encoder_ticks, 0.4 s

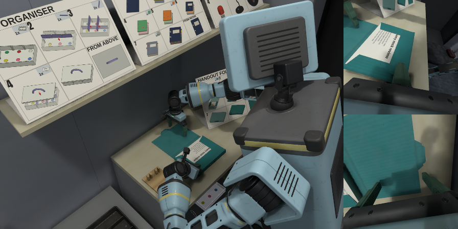R joints 93 17 -85 49 80 -80 -46, 620 -186 21, -4 1 -100, 97 -22 -5, 110. L joints 55 34 -60 106 85 -55 -52, 385 7 38, -10 -79 -60, -99 13 0, 0. Torso joints 455. Base. Camera -24 754 1063, 45 -63 -63, -84 -54 -6
3107,2244,1075,2601,2956,1136,1528,110,2673,2440,1367,3252,3017,1417,1460,0,455,0,0,2048

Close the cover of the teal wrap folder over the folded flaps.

3101,2250,1066,2607,2959,1148,1536,110,2674,2438,1362,3247,3009,1414,1464,1,455,0,0,2048
